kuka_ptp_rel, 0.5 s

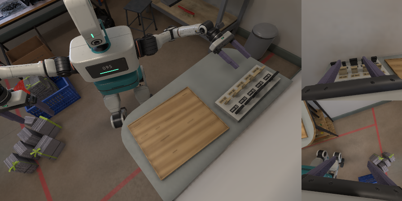R joints 155 65 -117 106 -56 115 -138, 330 -350 232, 0 0 -100, 0 -100 0, 128. L joints 123 147 -86 123 -102 49 -1, 276 679 178, 85 44 -28, 46 -89 -1, 87. Torso joints 171. Base. Camera 746 157 833, -50 2 -87, 23 97 -11

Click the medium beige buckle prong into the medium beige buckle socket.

R: PTP_REL {A1 0.07, A2 -0.38, A3 0.10, A4 -0.47, A5 0.20, A6 0.20, A7 -0.07}
L: PTP_REL {A1 -0.67, A2 -0.43, A3 4.23, A4 0.50, A5 2.23, A6 3.15, A7 0.53}
L: GRIP(128.0)
SET_torso({t1 -2.6})
